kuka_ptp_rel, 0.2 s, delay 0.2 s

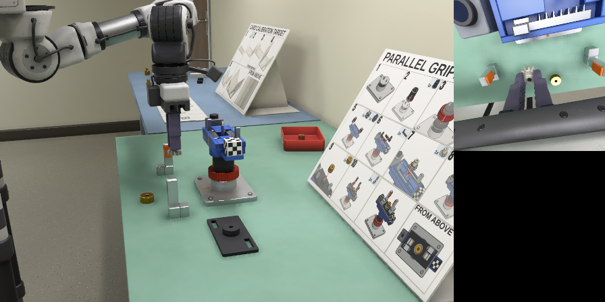R joints -12 102 84 128 77 88 73, 464 -300 96, 0 0 -100, -16 -99 0, 15. Torso joints 567. Base. Camera 178 -1156 367, 40 86 -31, 90 -43 -2

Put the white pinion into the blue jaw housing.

PTP_REL {A1 1.87, A2 2.42, A3 -2.51, A4 -6.85, A5 -3.03, A6 3.31, A7 2.07}
GRIP(0.0)
